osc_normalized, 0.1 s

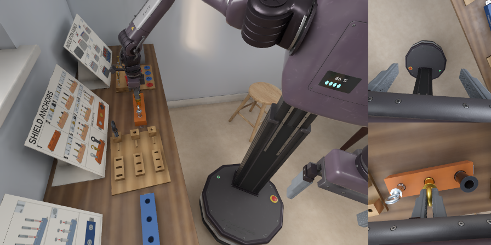R 2 -691 104, 0 0 -100, -87 -49 0, 8. L 375 -19 385, 0 0 -100, 0 -100 0, 110. Base. Camera 593 -226 730, -63 -22 -75, -39 92 5

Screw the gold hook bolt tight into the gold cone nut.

[0.000, 0.002, -0.011, -0.001, 0.000, -0.333, 1.00, 0.000, 0.000, 0.000, 0.000, 0.000, 0.000, -1.00, 0.000, 0.000, 0.000]
